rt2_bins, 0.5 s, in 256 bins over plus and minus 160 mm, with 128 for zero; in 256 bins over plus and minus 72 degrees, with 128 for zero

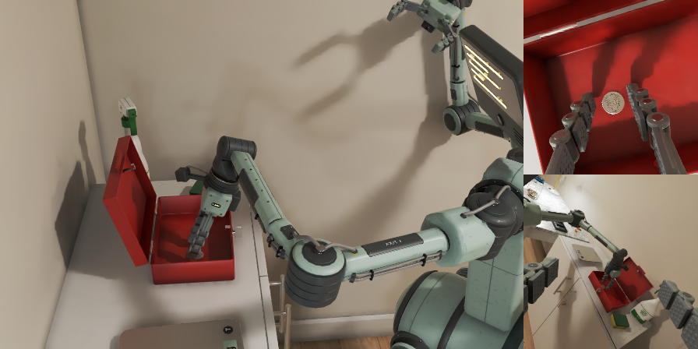R 411 -105 400, -3 99 -12, 90 8 42, 116. L 588 443 38, 29 26 -92, 66 -75 0, 42. Camera -173 1126 816, 55 -66 -51, -77 -64 0

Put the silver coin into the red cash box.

0 128 128 128 128 128 128 0 108 110 192 128 128 128 162
